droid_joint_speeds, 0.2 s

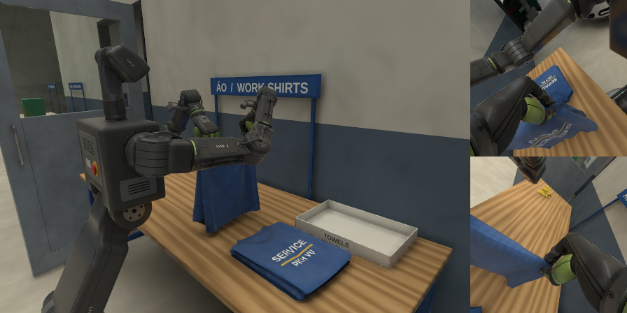R joints 83 10 -45 61 86 -96 -41, 553 -11 356, 0 0 -100, 1 100 0, 3, tips 15 29 124, 21 47 124, 4 47 125, -12 47 122, -28 49 109. L joints 77 18 -50 118 91 -91 7, 322 -32 356, -1 0 -100, -3 100 0, 3, tips 14 -33 125, 21 -51 126, 5 -51 125, -13 -48 122, -27 -49 109. Torso joints 472. Base. Camera -252 -911 619, 61 75 -26, 77 -64 -3

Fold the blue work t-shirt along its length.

[-0.07, 0.28, -0.24, 0.20, 0.28, 0.16, -0.07, 1.00, 0.000, 0.000, 0.000, 0.000, 0.000, 0.000, 0.000, 0.000, 0.000, 0.000, 0.000, 0.000, 0.000, 0.000, 0.000, -0.08, -0.14, -0.19, 0.01, -0.27, 0.11, 0.09, 1.00, 0.000, 0.000, 0.000, 0.000, 0.000, 0.000, 0.000, 0.000, 0.000, 0.000, 0.000, 0.000, 0.000, 0.000, 0.000, 0.004, 0.000, 0.000, 0.00]
